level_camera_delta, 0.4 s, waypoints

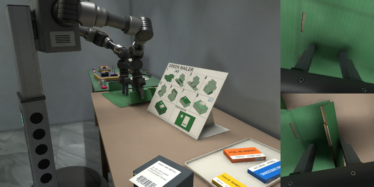R -9 382 1312, 11 97 -21, 46 -24 -86, 50. L -120 405 1515, 0 100 0, 47 0 -88, 50. Base. Camera 1200, -1 26 97, 100 2 0

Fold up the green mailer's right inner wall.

R488498524530500517520 L500508500500499500501 B500500500
